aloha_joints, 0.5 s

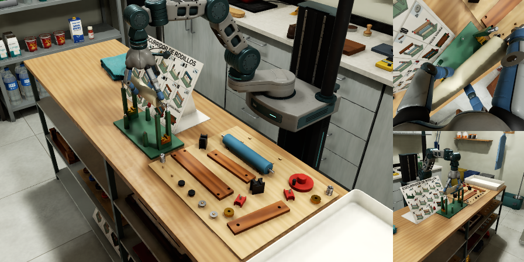R joints 30 -22 25 70 0 85 -9, 633 -142 213, -1 0 -100, 100 2 -1, 37, tips 0 -27 156, 126 0 136, 0 30 158, -122 0 140. Torso joints 593. Base. Camera 1209 986 875, -48 -67 -56, -81 59 0
[0.517, -0.377, 0.445, 1.219, -0.002, 1.484, -0.153, 0.23, 0.000, -0.027, 0.156, 0.126, 0.000, 0.136, 0.000, 0.030, 0.158, -0.122, 0.000, 0.140, 0.593, 0.000, 0.000, 0.000]

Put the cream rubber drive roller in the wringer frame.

[0.534, -0.406, 0.429, 1.314, 0.024, 1.396, -0.168, 0.14, 0.000, -0.006, 0.146, 0.126, 0.000, 0.136, 0.000, 0.000, 0.143, -0.115, 0.000, 0.145, 0.593, 0.000, 0.000, 0.000]
